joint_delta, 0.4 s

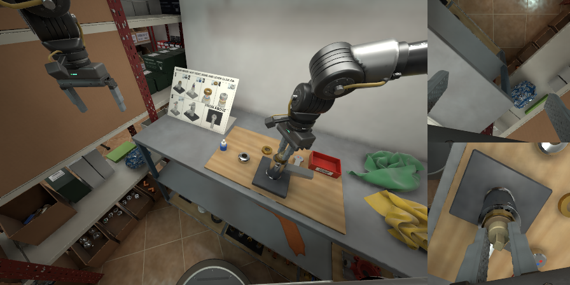R joints 128 36 -123 120 -67 22 -108, 459 -263 161, 0 0 -100, 99 15 0, 22. L joints 139 28 -130 85 -84 42 134, 542 327 309, 0 0 -100, 0 100 0, 110. Torso joints 721. Base. Camera 132 -3 541, 72 -3 -70, -4 -100 0

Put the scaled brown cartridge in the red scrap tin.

R536500509489481543488489 L500500500501500500500500 B500500500
